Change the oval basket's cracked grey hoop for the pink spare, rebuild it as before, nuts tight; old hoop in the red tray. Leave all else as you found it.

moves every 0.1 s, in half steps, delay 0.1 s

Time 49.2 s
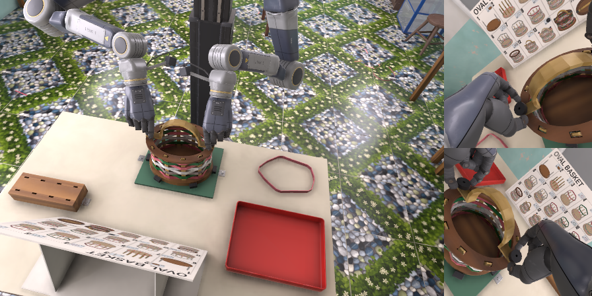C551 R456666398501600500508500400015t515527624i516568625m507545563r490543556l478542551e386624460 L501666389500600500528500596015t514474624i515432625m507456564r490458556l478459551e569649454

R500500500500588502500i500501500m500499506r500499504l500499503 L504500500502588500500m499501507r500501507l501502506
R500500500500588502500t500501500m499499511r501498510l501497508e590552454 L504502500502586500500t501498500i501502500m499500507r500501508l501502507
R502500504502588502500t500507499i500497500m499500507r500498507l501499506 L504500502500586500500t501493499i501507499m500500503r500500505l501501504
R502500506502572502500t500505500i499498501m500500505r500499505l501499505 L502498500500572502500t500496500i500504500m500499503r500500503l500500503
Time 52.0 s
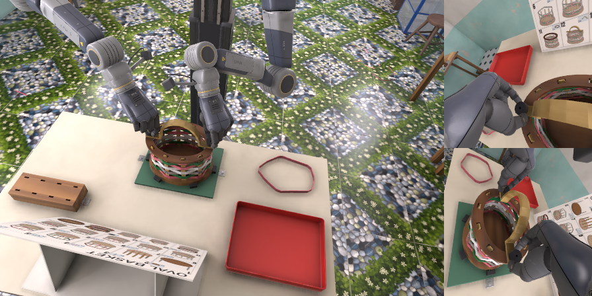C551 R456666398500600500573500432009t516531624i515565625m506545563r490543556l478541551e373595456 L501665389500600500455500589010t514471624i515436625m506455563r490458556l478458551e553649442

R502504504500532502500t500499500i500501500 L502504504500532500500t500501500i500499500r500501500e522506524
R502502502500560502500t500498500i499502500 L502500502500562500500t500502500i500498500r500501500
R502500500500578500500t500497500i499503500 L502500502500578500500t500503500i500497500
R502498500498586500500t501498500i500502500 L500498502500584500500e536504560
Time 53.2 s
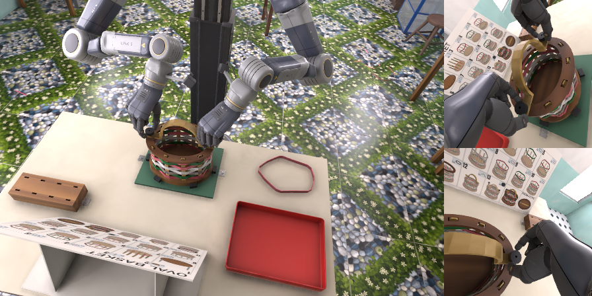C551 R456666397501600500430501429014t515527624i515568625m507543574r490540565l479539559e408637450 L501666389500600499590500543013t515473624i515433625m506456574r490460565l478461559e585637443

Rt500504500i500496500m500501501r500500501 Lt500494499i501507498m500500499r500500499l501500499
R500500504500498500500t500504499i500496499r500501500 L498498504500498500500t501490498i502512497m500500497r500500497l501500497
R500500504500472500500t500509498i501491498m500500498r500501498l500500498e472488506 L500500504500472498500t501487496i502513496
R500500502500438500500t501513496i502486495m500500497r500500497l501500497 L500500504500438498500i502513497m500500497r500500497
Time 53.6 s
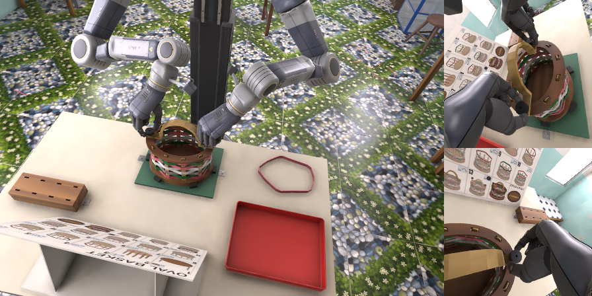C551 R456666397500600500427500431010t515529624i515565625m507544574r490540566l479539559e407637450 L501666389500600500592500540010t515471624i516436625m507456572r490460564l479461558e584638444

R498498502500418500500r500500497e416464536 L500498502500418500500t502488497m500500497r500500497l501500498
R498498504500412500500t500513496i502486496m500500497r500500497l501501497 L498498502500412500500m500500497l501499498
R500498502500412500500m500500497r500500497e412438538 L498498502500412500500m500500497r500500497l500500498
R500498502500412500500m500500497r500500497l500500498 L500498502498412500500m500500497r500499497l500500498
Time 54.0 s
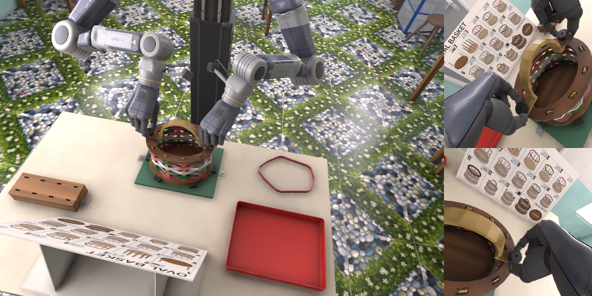C551 R456666398500600500479500402009t516530624i515564625m507544570r490541562l479540556e389627458 L501666389500600501553500585009t514471624i516437625m507456568r490460561l479460555e571648454

R500500502500412500500m500500497r500500497l500500498 L500500502500412498500t503486496m500500497l500500498e426526504
R500500502500414498500 L500500502500414498500e446508464
R500500502500418498500m500500497r500501497l500501498 L500500502500418498500t504486496m500500497r500499498l500499498
R500500502500422498500 L500500500500422500500e462490430
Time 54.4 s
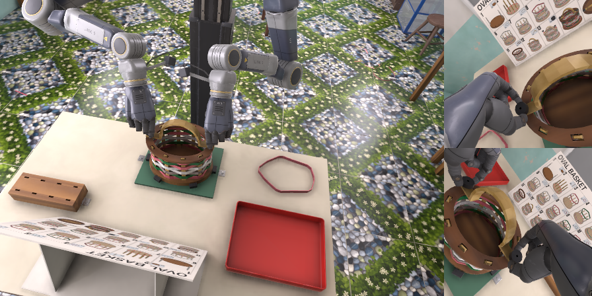C551 R456666398500600500543500410009t516530624i515564625m507544567r490541559l479540553e375608460 L501666389500600500492500600009t513471624i516437625m507456565r490459558l479460553e559651450

R500498500500434498500m500500497l500501498 L500498502500434500500
R500494498500464498500 L498494500500462498500m500499499r500499499l500499499
R502492498m500501498r499501499l500501499 L498494500
hold
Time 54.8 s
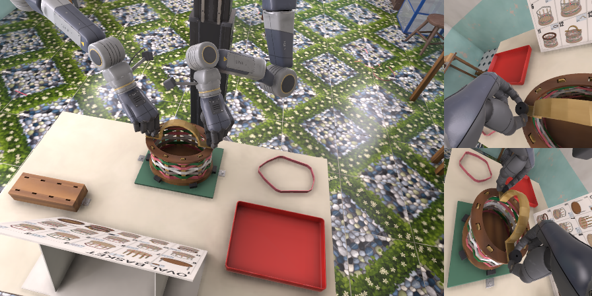C551 R456666398500600500573500432009t516530624i515564625m507544564r490541557l478541551e373595456 L501666389500600500455500589010t514471624i516437625m507455563r490458556l478459551e554649441

Lt504487496r499499499l500499500
hold
hold
R502500502t500509498i502491497 L500500502t503492498i501508497
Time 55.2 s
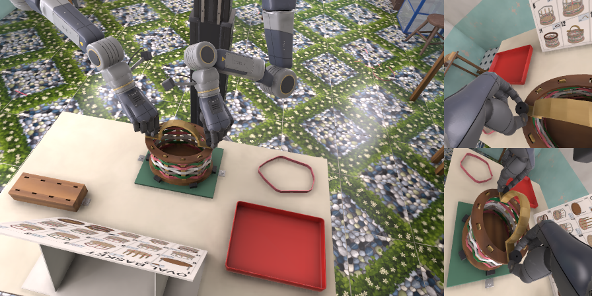C551 R456666397500600500573500432010t516530624i515564625m507545563r490542556l478542551e373595456 L501665389501600500455500589010t515471624i516437625m507455562r490457556l478458551e554649441

R502502504500506500500t500502500i500498500 L500502504500506502500t500498500i500502500
R502502504500532502500t500499500i500501500 L500504504500534502500t500501500i500499500
R502502502500560502500t500498499i500503500 L502502502500562500500t500502500i500498500e534512554
R502500500500578500500t500497500i500504500 L502500502500576500500t500503500i500497500
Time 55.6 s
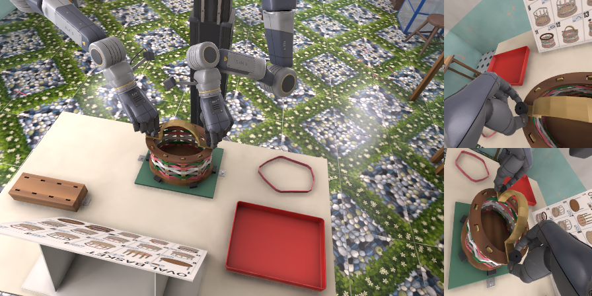C551 R456666398500600500561500421012t515528624i515565625m507545563r490542556l478542551e374604459 L501666389500600500471500596012t514472624i516435626m507455562r490457556l478458551e557651448

R502498500500586500500 L502498502500584500500t500503500i500497500e538504558
R500498500500588502500 L500498500498588500500e554492532
R502500500500588502500i500501500m500499504r500500503l501498502 L502498500498588500500t500501500i500498500m500500501r500501501l500501501
R502500500500588502500t500499500i500501500m500500506r500499504l501497503 L504500502500586500500m500501505r500501504l500500503
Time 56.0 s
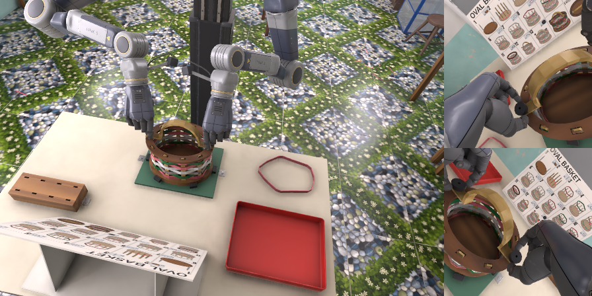C551 R456666397501600500502500400016t515525624i515568625m507545563r490542556l478542551e386624458 L501666389500600500533500594017t515475624i516432625m507455563r490457556l478458551e568649455

R502500502500588502500t500501500i500499500m499500506r501497505l500498505e588560458 L504500502500586500500t500499500i499501500m499501512r500502508l501503509
R500502504500588502500m499500506r500499505l500499504 L504502502500588500500t501496500i500505499m499501510r500501509l501502507
R500502504502586502500i500498500m499499506r500499506l500500505e590538456 L504500500502588500500t501500500i500501500l501502505
R500502504502562502500t500505500i500495500l501500504 L500498500502562502500t500496500i500504500m500500502r500500503
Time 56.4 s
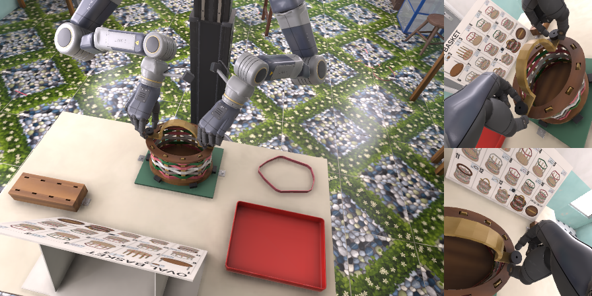C551 R456666397501600499441500420015t515526624i515568626m506544571r490540562l478539556e405636450 L501666390501600500584500555013t515473624i515433625m506457573r490460564l478461559e584639444

R502500504500528502500t500504499i500495499m500500502r500500502l501500502 L500496500500528502500t500499500i500502500
Rt499500500i500498500m500500501r500500501 Lt501493499i501508498m500500499r500500499l500500499
R498498504500498500500t500501500i500497499 L500498504500498500500t501489497i502512496m500500497r500500497l501500497
R500498502500472500500t501507499i501491498m500500499r500501499l500500499 L500500504500472498500t501487497i502514496
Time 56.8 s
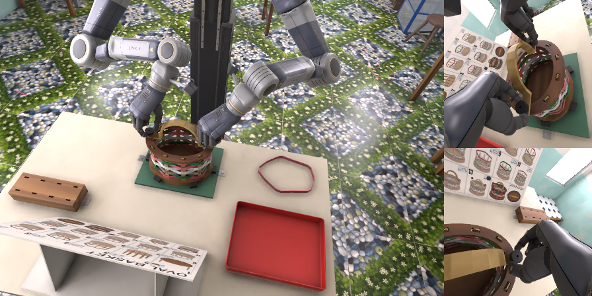C551 R456666397500600500425500433012t515528624i515566626m506543574r490540566l479539559e409637448 L501666389500600500593500537010t515471624i516435625m506457573r490460565l478461559e585637442

R500500502500438500500t501513497i502486496m500500497r500500497l500500497e438476526 L500500502500438500500m500500497r500500497l501499497
R500500504500418500500t501514496i502486496l501500497 L500498502500418500500m500500497r500500497l501499497
R498498504500412500500i502486496m500500497r500500497e410450540 L498498502500412500500m500500497
R500498502500410500500m500500497r500500497l501501498 L498498500500412500500m500500497r500500497l500500498
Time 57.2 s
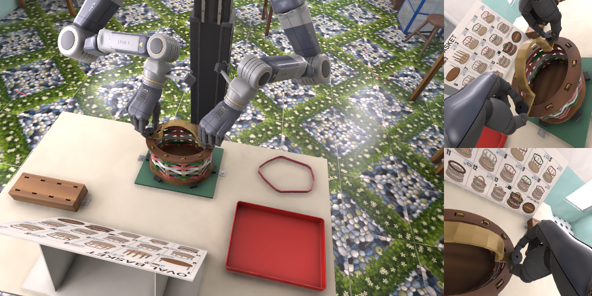C551 R456666397500600500463500407009t516530624i515564625m506543571r490540563l479539556e393630455 L501666389500600500567500575009t514470624i516436625m506457569r490460561l479460555e575646452

R500500502500410500500m500500497l500500498e418428534 L498498500500412500500t503487496m500500497r500499497l500500498
R500500502500412498500m500500497r500500497l500500498 L500498502500412498500e426524502
R500500502500414498500m500500497r500500497l500500498 L500500502500414498500i501511497m500500497r500499497l500499498e448506466
R500500502500418500500 L500502502500418498500
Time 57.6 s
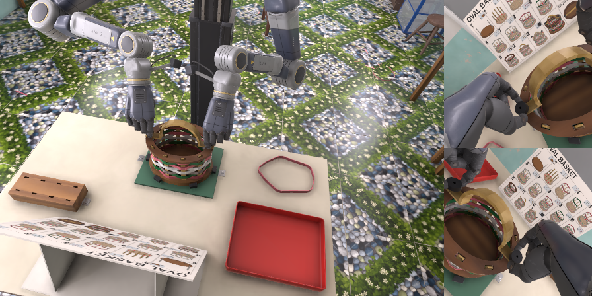C551 R456666398500600500529500404009t516530624i515564625m506544568r490540560l479539554e378612460 L501666389500600501507499600009t514470624i516437625m506456566r490459558l479460553e561651453

R500500502500424500500m500500497r500501498l500501498 L500500500498422498500
R500498500500436498500 L500498500498434500500i502512496m500499498r500499499l500499499e466488434
R500494498500464498500 L500494500500464500500
R500492498t499512496m500501498r500501499l500501499 L500492500
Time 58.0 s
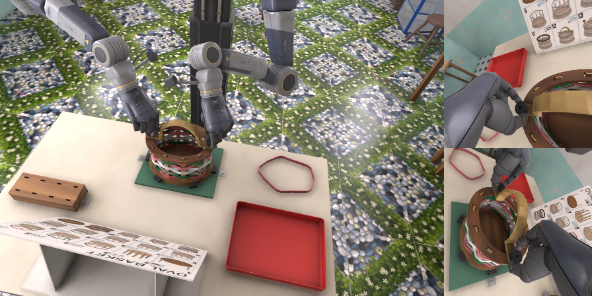C551 R456666398500600500570500428009t516530624i515564625m506544565r490540558l479540552e373596456 L501666389500600500459500591009t515470624i515436625m506456564r490458557l478459551e555650443

hold
hold
Rr499501499l500501499
hold
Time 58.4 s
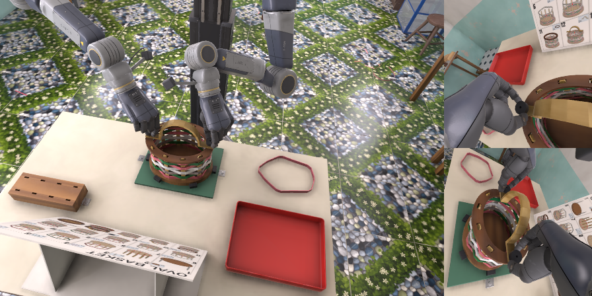C551 R456666398500600500573500432009t516530624i515564625m506545563r490541557l478541551e373594455 L501665389500600500455500589009t515470624i516436625m506455563r490458556l478458551e554649441

Rt499508498i502490497 L500496502
R502500500t500502500i501498500r501500500l500499501 L500488502
R500502502500510500500t500499500i500501500r501499501 L500484502500506500500
R500502504500536500500t500498500i499503500 L502490502500526500500
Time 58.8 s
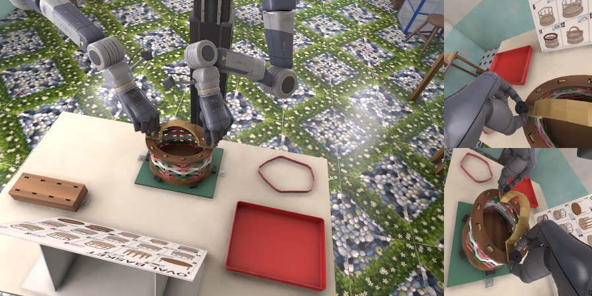C551 R456666398500600500572500431011t516528624i516564626m506545563r490542556l478541551e373595456 L501664389500600500456500590009t515470624i516436625m506455563r490458556l478458551e554648440

R502502502500560502500t499497500i499504500 L502496502500546500500
R504500502500576502500t500497500 L502498502500564500500e536510552
R502498500500586500500i500502500 L502498502500578500500
R502498500500588500500i500502500m500499503r500499502l501500501 L502498502498578500500e540502550
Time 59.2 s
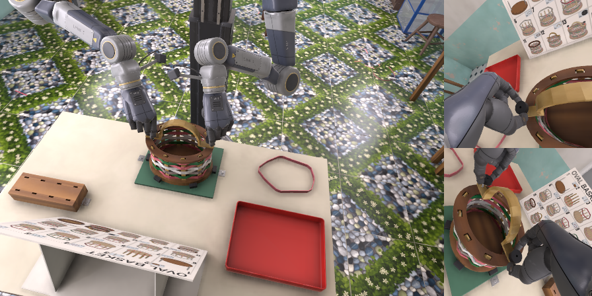C551 R456666398500600500541500409015t516526624i515568626m506545563r491541557l478541552e376609460 L501663389500600501485500599009t515470624i516436625m506455563r490458556l478458551e559650446

R502498502500588502500t499500500m500499507l501499504 L502500502498570500500
R502500502500588502500t499499500m500498507r499500505l500499503e582570460 L502500500500544500500
R502502502500588502500t499501500i500498500m500500508r499500507l500499507 L502500500500518502500
R502502502500588502500t500504500i501494499l500499505e592548456
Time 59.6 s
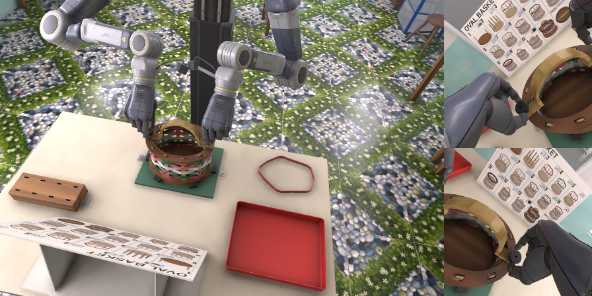C551 R456666397501600500468500405017t515525624i515570626m506543570r490540561l478540555e396631454 L501663389500600500534500594009t515470624i516436625m506455563r490458556l478458551e567650453

R502500506502586502500t500501500i500497500m500501504
R502500506502558502500t500504500i500495500
R502502504500524502500i500497499
R500500502500504500500t500508498i501491497m500500498r500500498l501500498
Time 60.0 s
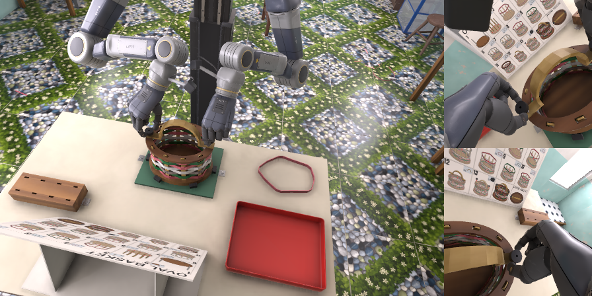C551 R456666397500600500426500433012t515528624i515566626m506543574r490540566l478539559e409637449 L501663389500600500535500594009t515470624i516436625m506455563r490458556l478458551e567649454

R500500504500496500500t501512497i502487496m500500497r500500497
R500500502500468500500t501512496l501501497e468488508 L500498504
R500498502500436500500t501512497i502487497m500500497r500500497l501501497
R500498502500416500500m500500497r500500497e416460534
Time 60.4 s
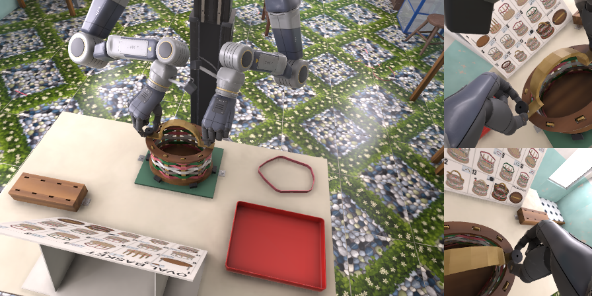C551 R456666397500600500437500422009t515530624i515564625m507544572r490540563l479539557e402634451 L501663389500600500535500594009t515470624i516436625m506455563r490458556l478458551e567650454

R500498502500412500500m500500497l500500498
R500498502500412500500m500500497r500500497l500500498e414438540
R502500502500412500500
R500500502500412498500t501513496m500500497r500501497l500501498e426414524
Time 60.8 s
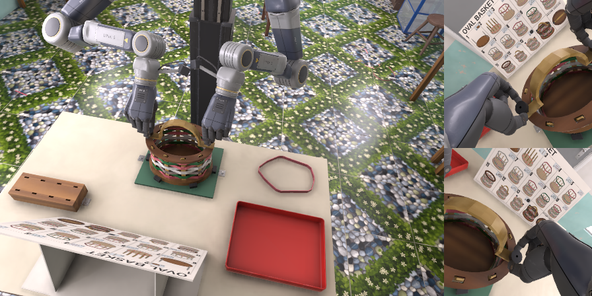C551 R456666397499600500498500400009t516529624i516563625m507544568r490540560l479540554e384621459 L501663389500600500535500594009t515470624i516436625m506455563r490458556l478458551e567649454

R500500504500412498500
R500500502500416498500m500500497r500501498l500501498
R502500502500422498500
R500496500500440498500
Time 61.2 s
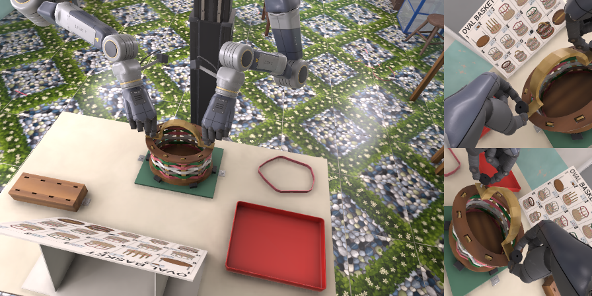C551 R456666398500600500558500419009t516530624i516564625m507544565r490541557l478541552e373600458 L501663389500600500535500594009t515470624i516436625m506455563r490458556l478458551e567650454

R500492498500470500500m500501498r500501499l500501499
R502492498
hold
Rr499502499
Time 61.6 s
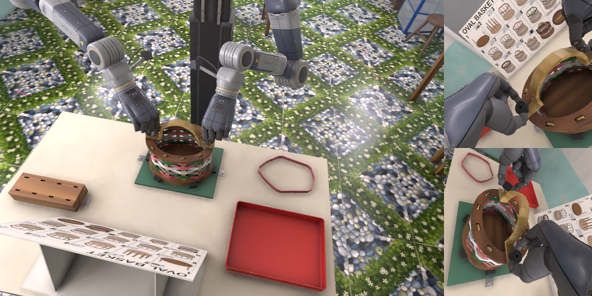C551 R456665398500600500573500432009t516530624i516564625m507545563r490542556l478542551e373593455 L501663389500600500535500594009t515470624i516436625m506455563r490458556l478458551e567650454

hold
hold
Le492502504
Le468512522
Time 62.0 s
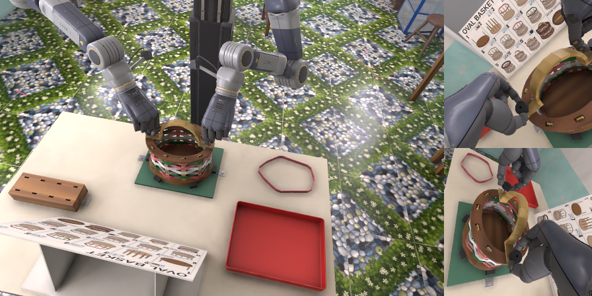C551 R456665398500600500573500432009t516530624i516564625m507545562r490543555l478542551e373593455 L501663389500600500535500594009t515470624i516436625m506455563r490458556l478458551e566650454

Le450518536
L500500502e446516536
Le452512530
Le462508524
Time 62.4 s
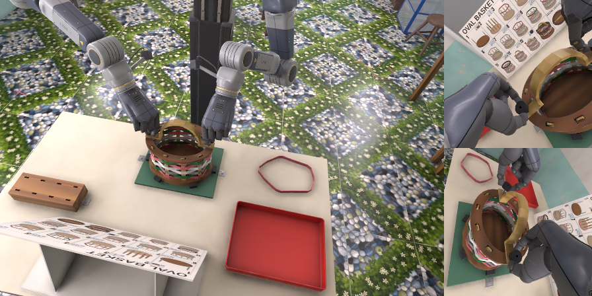C551 R456665398500600500573500432009t516530624i516564625m507545562r489543555l478542551e373593455 L501663389500600500535500594009t515470624i516436625m506455563r490458556l478458551e555654462

Le470504518
Le476502514
Le482502510
Lt503487497i501511497r500499499
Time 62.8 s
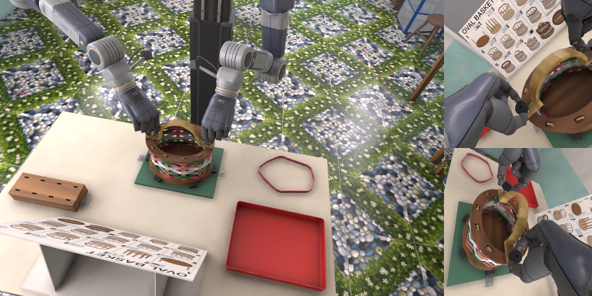C551 R456665398500600500573500432009t516530624i516564625m507545562r489543555l478542551e373593455 L501663389500600500535500594009t515470624i516436625m506455563r490458556l478458551e550654466

R502492502 L502492502e496500496
R502484504 L504486502e500498488
R498484508 L506484506e502498490
R496486514 L512484512
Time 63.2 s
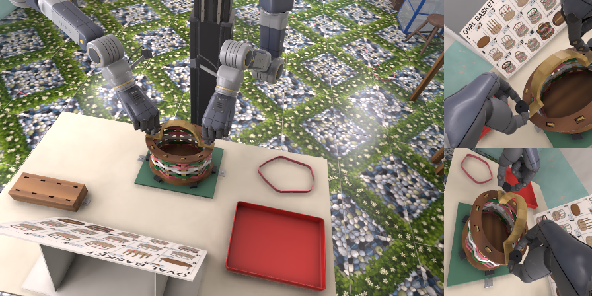C551 R456663398500600500573500432009t516530624i516564625m507545562r489543555l478542551e372591455 L501661389500600500535500594009t517470624i515436625m506455563r490457556l478458551e549654465

R494488522500502500500e490486516 L516488518t500488496i502512496
R490490530500506500500 L520490524500498498500
R488496536500516500500 L528496532500494498500
R486504538500528500500 L534504540500488500500
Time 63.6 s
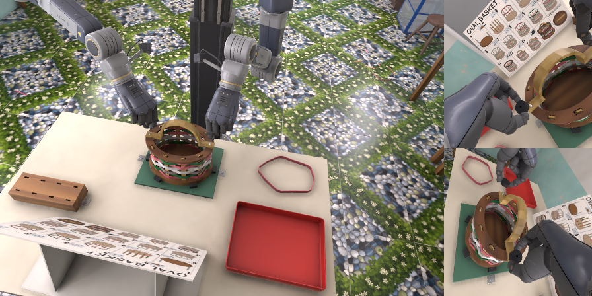C551 R454661403500600500571500429009t516530624i516564625m507545562r489543555l478542551e370591461 L505659393500600500534500594009t517470624i515436625m506455563r490457556l478458551e546654473

R486506542500536500500 L542510550500486500500
R484506546500538500500 L548514556500484500500
R482508548500538500500 L548524554500484500500t499488497e446456616
R482512546500538502500 L544538548500484500500e474452604
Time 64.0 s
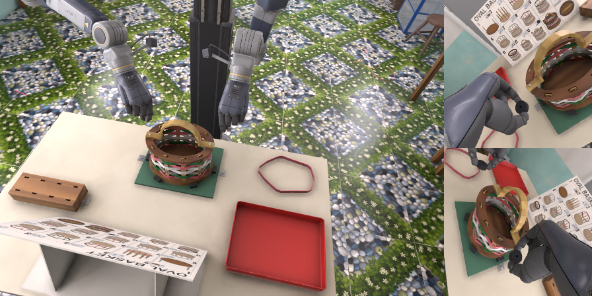C551 R451662410500600500553500415009t516530624i516564625m507545562r489543555l478542551e369601472 L513661402500600500525500597009t517470624i515436625m506455563r490457556l478458551e536650491

R486516540500538502500 L534554536500490498500e504458580
R488522536500536502500 L524566522500496498500e514466558
R488540532500528500500 L512578510
R490556528500518500500 L504584504
